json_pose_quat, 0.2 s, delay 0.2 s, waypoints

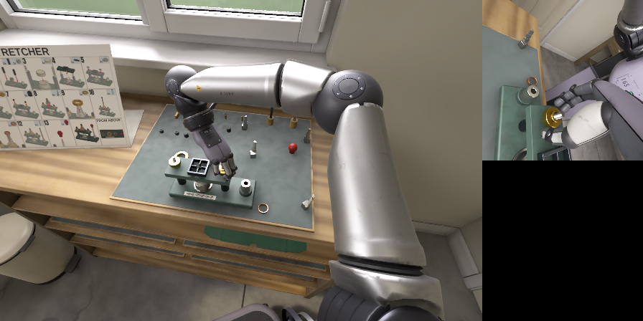R 435 -94 925, 0 0 -100, -96 -27 0, 34, tips 12 16 105, 20 63 105, 6 62 105, -8 34 55. Base. Head -20 51. Camera 122 -27 1350, 59 -21 -78, -34 -94 0
{"arm": {"position": [0.435, -0.094, 0.925], "rotation": [0.002, 0.797, -0.603, -0.001], "gripper": 0.034, "thumb": [0.012, 0.016, 0.105], "index": [0.020, 0.063, 0.105], "middle": [0.006, 0.062, 0.105], "ring": [-0.008, 0.034, 0.055]}, "base": [0.000, 0.000, 0.000], "head": [-0.351, 0.895]}

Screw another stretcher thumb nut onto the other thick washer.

{"arm": {"rotation": [0.002, 0.796, -0.605, 0.000], "gripper": 0.018, "thumb": [0.012, 0.026, 0.105], "index": [0.020, 0.055, 0.105], "middle": [0.005, 0.054, 0.105]}, "head": [-0.336, 0.894]}
